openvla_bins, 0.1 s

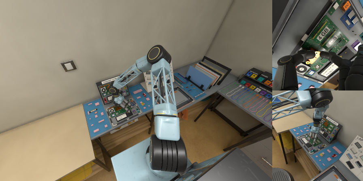R -164 173 1094, 11 72 68, 90 22 -37, 12, tips 0 -19 158, 30 125 157, 0 16 160, -30 124 157. Base. Camera 935, 0 -69 -72

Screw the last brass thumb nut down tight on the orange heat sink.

128 128 128 128 130 130 6 128 127 128 128 128 128 128 127 128 128 128 128 128 128 128
